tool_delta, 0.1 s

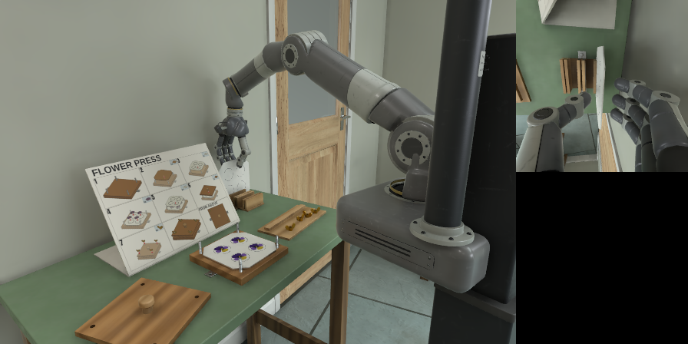R -105 305 1276, -8 99 7, -76 -10 64, 35, tips 0 -30 176, 30 28 178, 0 28 178, -30 27 178. Base. Camera 1279, -1 27 96, 100 3 0

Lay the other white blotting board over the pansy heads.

R500500506500500500491t500505500i500496500m500495500r500495500 B500500500
